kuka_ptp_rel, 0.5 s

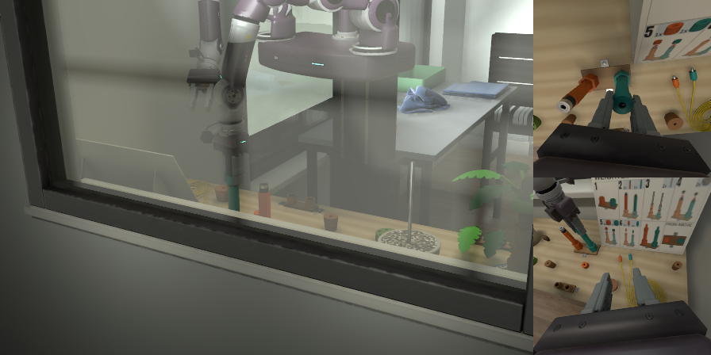R joints 48 0 83 97 98 48 0, 330 -241 270, 61 42 -67, 56 -83 -1, 38. L joints -18 69 1 92 -2 18 -164, 468 56 155, 1 1 -100, -7 -100 -1, 32. Torso joints 975. Base. Camera 1567 1337 766, -65 -68 -34, -72 70 -3

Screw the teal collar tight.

L: PTP_REL {A1 0.25, A2 -0.64, A3 1.23, A4 -0.45, A5 1.85, A6 -0.28, A7 44.66}
L: GRIP(44.1)
